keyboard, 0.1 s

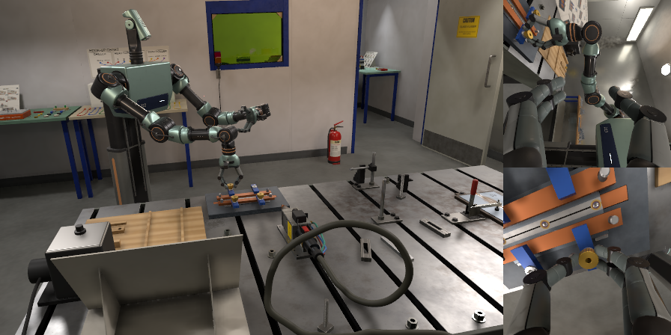R -117 638 1541, 0 100 0, -100 0 9, 20, tips 0 -19 145, 12 18 146, -12 19 147. L -72 412 1814, -52 4 -85, -8 -100 0, 64, tips 0 41 146, 12 -40 147, -12 -40 147. Base. Camera 707, -1 34 94, 100 4 0

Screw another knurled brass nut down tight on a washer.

R> f1 q2 z2 thumb 0 -1 0 index 0 1 0 middle 0 1 0 L> x1
